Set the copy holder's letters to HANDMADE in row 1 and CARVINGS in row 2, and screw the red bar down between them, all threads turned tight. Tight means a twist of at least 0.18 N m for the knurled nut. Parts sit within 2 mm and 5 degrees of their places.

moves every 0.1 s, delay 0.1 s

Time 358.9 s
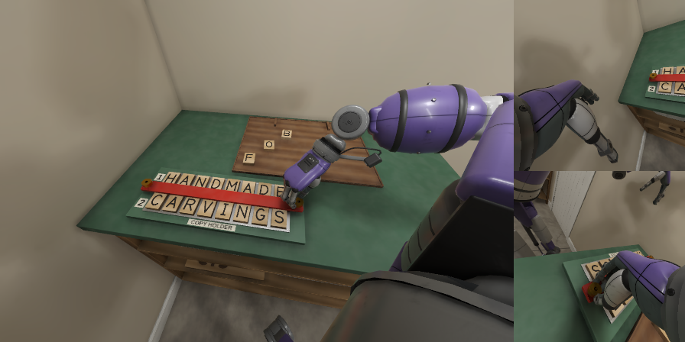C547 R529597317499600500411500454012t510534623i524564626m506558623r490542556e611526298 L403549263500600500565500424096t515512623i521394624m504394625r487393622e394545189 E460547

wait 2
Rt515526489i496479492m500499500r500501499
Rt513523491i497481493
R502499495500497499500t507511497i499491498
R503500494499494499500t499500500i501500500m500500499r500499501
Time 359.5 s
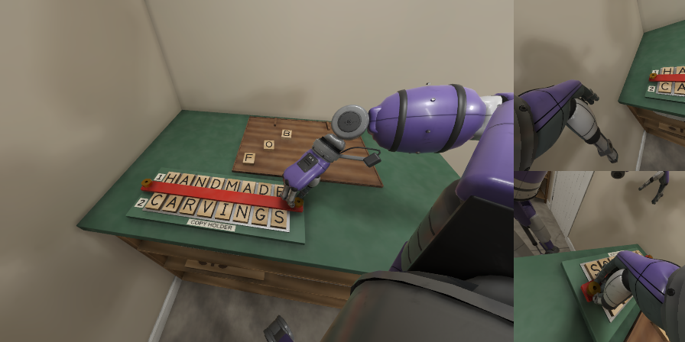C547 R529597317499600500411499455011t512534623i523564626m506555622r490543556e611526298 L403549263500600500565500424096t515512623i521394624m504394625r487393622e394545189 E460547

R503500493499485499500t500499500i500501500m500501500
R503500493499474499500t501499500i500502500m500502500
R503499493499465499500t501498499i500501499m500503500
R504499492499460499500t501497499i500502499m501506500
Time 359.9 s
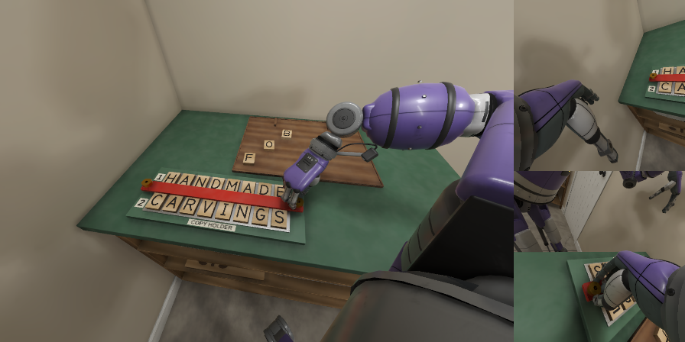C547 R529597317499600501425500434015t512532624i524568627m505555622r490542557e607528305 L403549263500600500565500424096t515512623i521394624m504394625r487393622e394545189 E460547

R504499492500457499500t502494500i500503499m501513502r500499504
R504500494500456499500t503494501i500502500m502513503r500499505
R503499497500457500500t504496501m501512503r500499506
R501500499500458500500t503498501i500499500m500503502r500499505
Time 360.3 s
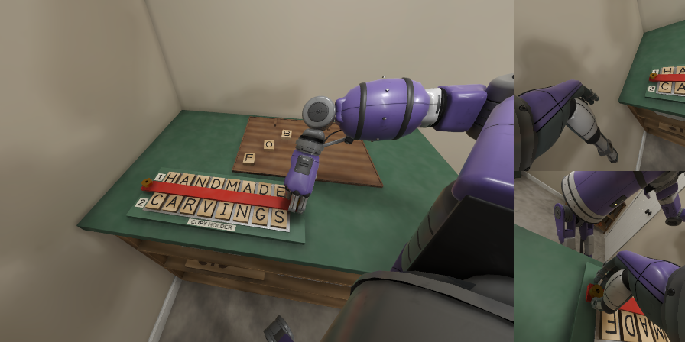C547 R530597315500600500476500403031t514524624i524570626m507569625r490541561e597531316 L403549263500600500565500424096t515512623i521394624m504394625r487393622e394545190 E460547

R500500499500462499500t502500500m499498500r500499504
R500500499500467499500t500501500
R500499499500479500500t499502500
R500500499500491500500r500500501
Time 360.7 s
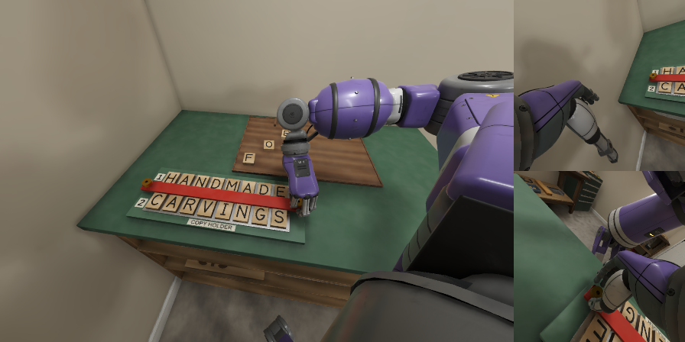C547 R531597315500600500523500403032t516523625i524570626m506569625r490540565e590533322 L403549263500600500565500424096t515512623i521394624m504394625r487393622e394545190 E460547

Rt498503500
Rt499504499
hold
R500500500t500504499
R499499501499500500500t500505499
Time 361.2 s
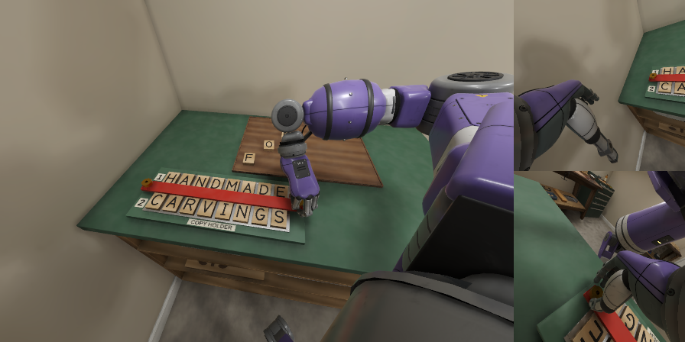C547 R530597315500600500531500405031t515523624i524569626m506569625r490540566e588534323 L403549263500600500565500424096t515512623i521394624m504394625r487393622e394545190 E460547

R499499502e497498502
R498500502e498497502
R499500501
hold
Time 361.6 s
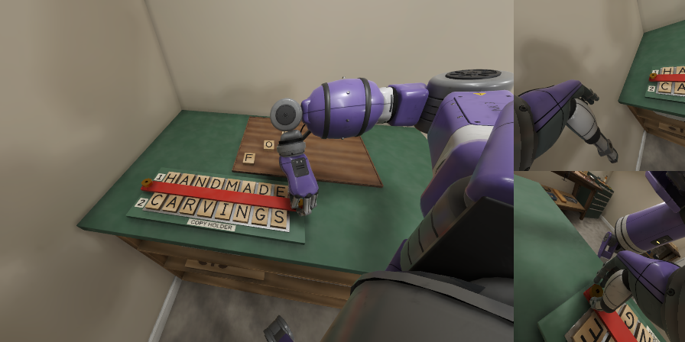C547 R530597316500600500531500405028t515526624i524569626m506569625r490540566e587533324 L403549263500600500565500424096t515512623i521394624m504394625r487393622e394545190 E460547

Rt500502500
R500500500
Rt500500501i500498499
R500500500500501500500t500499500i500494500m500496500
R500500500500503500500t500498500
R500500500500511500500i500496500m500495500
R500500500500521500500i500494500m500495500
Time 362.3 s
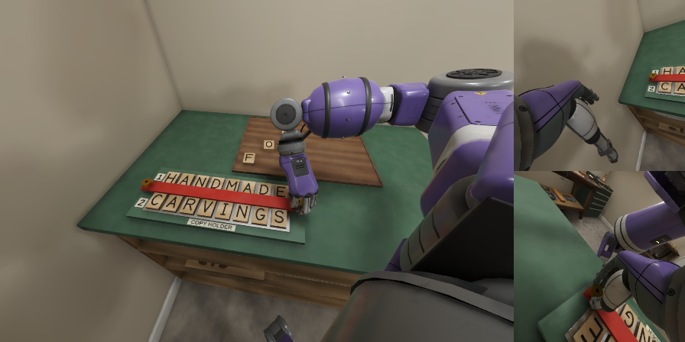C547 R530596316500600500529500404025t515525624i524565626m506566625r490540566e588533324 L403549263500600500565500424096t515512623i521394624m504394625r487393622e394545190 E460547

R500500500500530500500i499494500m500495500
R500500501500536500500i499500500m500495500
R500500501500539500500t501508499i499496499m500497499r500500499
R500500501500539500500t502518495i498491496m500492496r500500497
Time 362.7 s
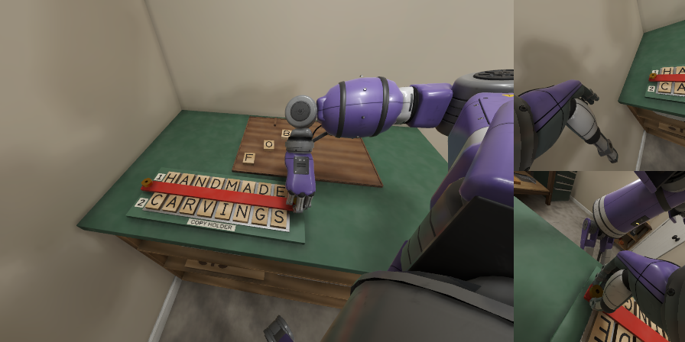C547 R530596315500600499482499402023t515524624i524563626m506563626r490540566e598531315 L403549263500600500565500424096t515512623i521394624m504394625r487393622e394545190 E460547

R500500501500539500500t503527491i498485494m500488493
R500500501500539500500t504526491i497484494m499487494r500500497
R501499501501539500500t507526491i497484494m499487494r500500497e523493469
R501499501501539500500t510526491m499486494
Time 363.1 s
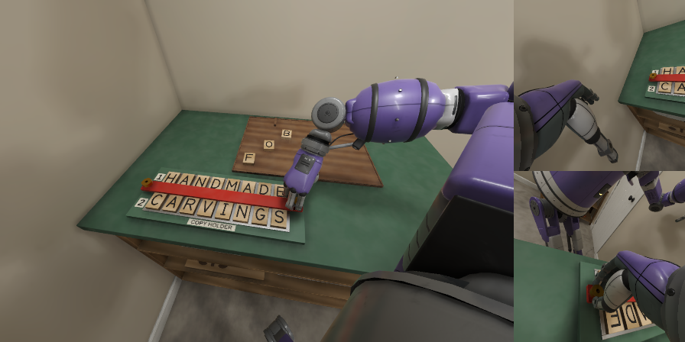C547 R530597315500600499436500423017t510529623i525561625m506562625r490540563e605528307 L403549263500600500565500424096t515512623i521394624m504394625r487393622e394545190 E460547

R500500501501535501500t514525491i497486495r500500497
R501500501500529501500t516525491r500501497
R501499500500518500500t518525491i496485494
R501499500500508500500
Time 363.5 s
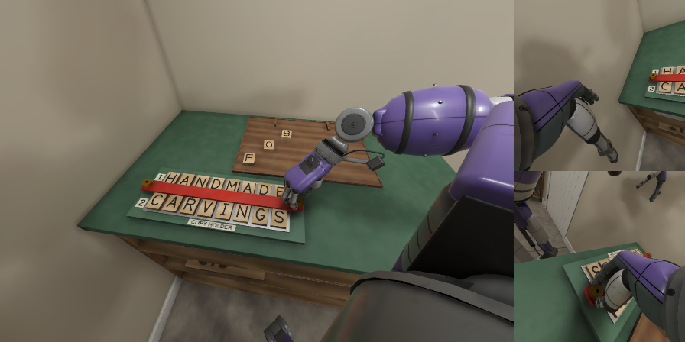C547 R530597316499600499407499463015t505531622i525560625m506560625r490540559e612525296 L403549263500600500565500424096t515512623i521394624m504394625r487393622e394545189 E460547

R500500500500498500500t520524491i495483493r500501498
hold
Rt521525491r500501498
Rt522526490r500501499
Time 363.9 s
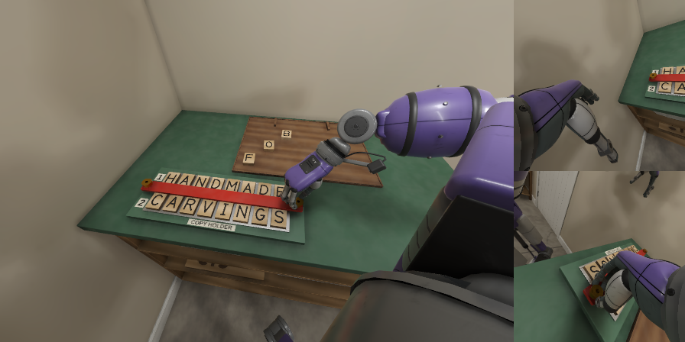C547 R529597316499600499406499465015t505531622i525560625m506560625r490542557e613525295 L403549263500600500565500424096t515512623i521394624m504394625r487393622e394545189 E460547

hold
Rt514520494i496487495m500491496
Rt504507499i499494499m500499500
R503499496t496500500i501499500m500504502
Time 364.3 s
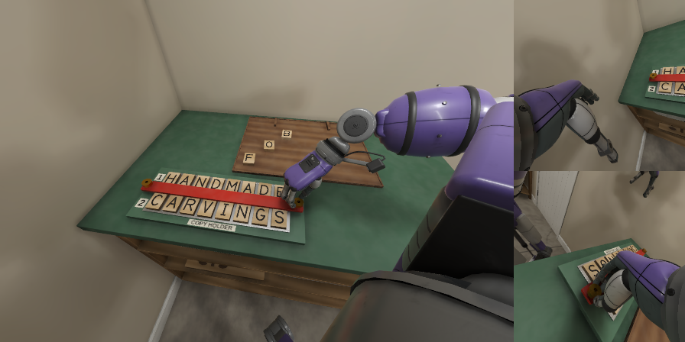C547 R529597316499600500406499466014t509530623i524562626m506557623r490543556e613525295 L403549263500600500565500424096t515512623i521394624m504394625r487393622e394545189 E460547

Rt497499500i501500500m500504501
R502499497t498498499i501500499m500504500
R501496498t500497499i500501499m500503499
R501491499500500500500t502494500i500506499m500506500r500499502
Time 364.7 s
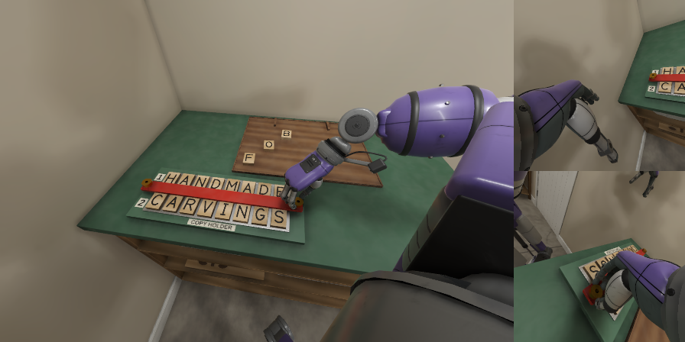C547 R530596316499600499406499466020t505528623i525564626m506563625r490543556e613524295 L403549263500600500565500424096t515512623i521394624m504394625r487393622e394545189 E460547

R500481500t506492501i500510499m500510500r500499505
R500470500t507495502i499507500m500508501r500498506
R500462500t506498501r500498506
R500459500t504501500r500499505
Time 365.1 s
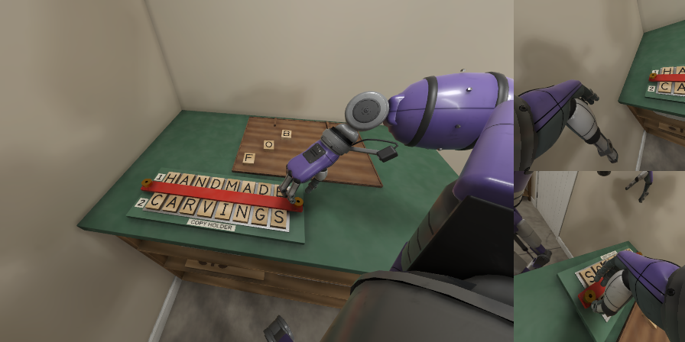C547 R530586316499600500406499466037t511521624i525572625m506572625r490541561e614524292 L403549263500600500565500424096t515512623i521394624m504394625r487393622e394545190 E460547

R499462499t503501500i499499500
R499466500r500500502e501504499
R500477500r500500501
R500488500
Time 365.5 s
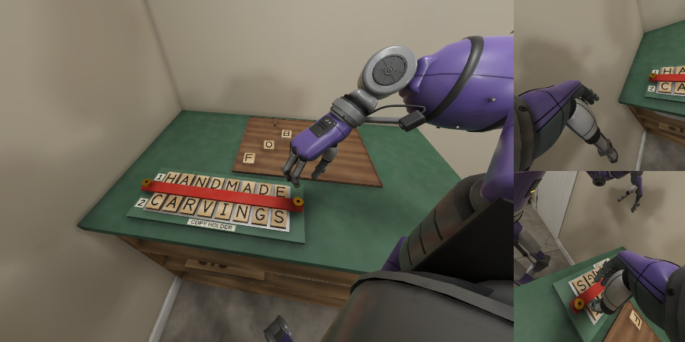C547 R530571316499600500406499466035t515522624i524572625m506572625r490540566e615523290 L403549263500600500565500424096t515512623i521394624m504394625r487393622e394545190 E460547

R500496500
hold
hold
hold
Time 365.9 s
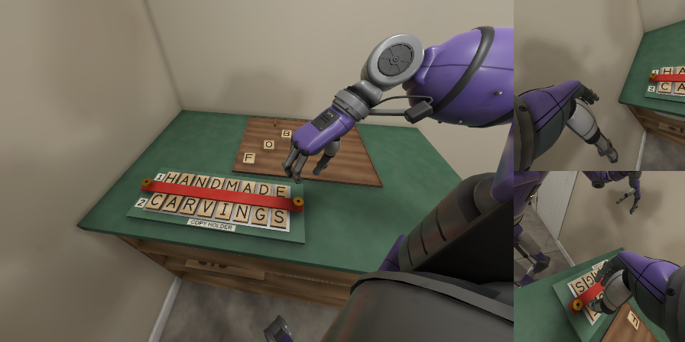C547 R530569316499600499406499466035t515522624i524572625m506572625r490540566e615524290 L403549263500600500565500424096t515512623i521394624m504394625r487393622e394545190 E460547

hold
hold
hold
hold
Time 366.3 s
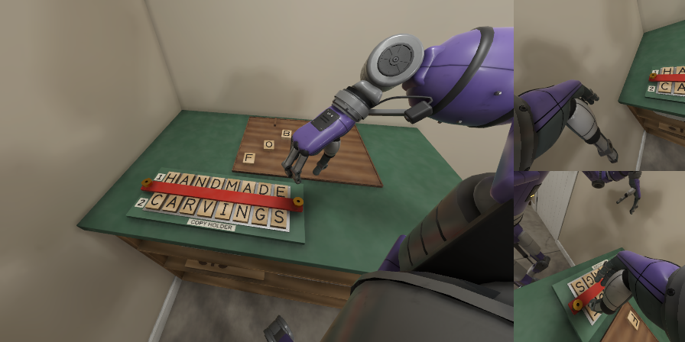C547 R530569316499600499406499466035t515522624i524572625m506572625r490540566e615524290 L403549263500600500565500424096t515512623i521394624m504394625r487393622e394545190 E460547

hold
hold
hold
hold
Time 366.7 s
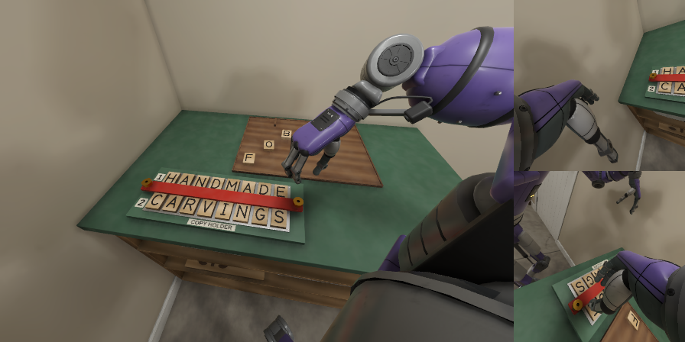C547 R530569316499600499406499466035t515522624i524572625m506572625r490540566e615524290 L403549263500600500565500424096t515512623i521394624m504394625r487393622e394545190 E460547

done
